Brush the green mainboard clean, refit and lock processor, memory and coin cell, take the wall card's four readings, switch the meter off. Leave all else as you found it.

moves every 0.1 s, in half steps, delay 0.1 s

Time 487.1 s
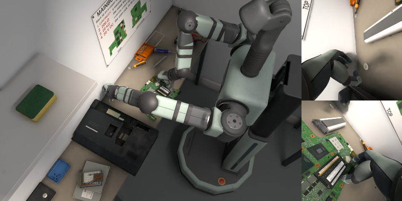C561 R509799443500600500419500558026t512511605i513564605m505536562r491534556e534688447 L436794424463593492522500402019t514482590i514439591m505463563r492466556e496706363

Rt500492500i499518499
Rt500489500i499524498
Rt500489500i499529496
Rt500489500i500534493
Rt501489499i501538489
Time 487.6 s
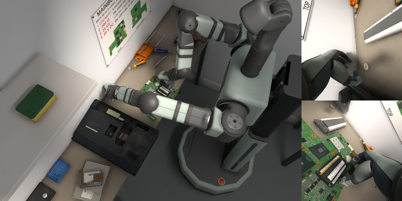C561 R509799442500600499419501558040t512500605i513568606m505536562r491534556e534688447 L436794424463593492522500402019t514482590i514439591m505463563r492466556e496706363

Rt500491499i501538488
Ri501521492
Ri500493504
Ri499486508
hold
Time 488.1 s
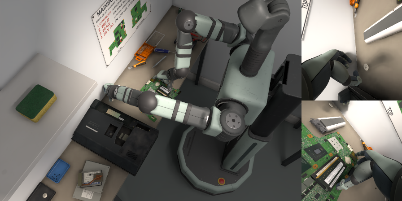C561 R508799444500600500419500559065t512490603i513598599m505536562r491534556e534688447 L436794425463593492522500402019t514482590i514439591m505463563r492466556e496706363

Ri500493503
hold
hold
hold
hold
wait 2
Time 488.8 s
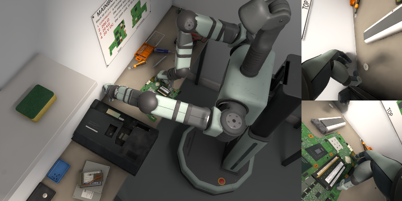C561 R508799443500600500419500559060t512490603i513589604m505536562r491534556e534688447 L436794425463593492522500402019t514482590i514439591m505463563r492466556e496705363

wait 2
R502474499
R502450499
R502438499
R504444499
R504466499
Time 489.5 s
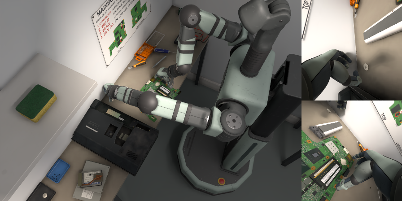C561 R508791443500600500419500559060t512490603i513589604m505536562r491534556e538681448 L436794425463593492522500402019t514482590i514439591m505463563r492466556e496705363

R502486501
hold
hold
hold
hold
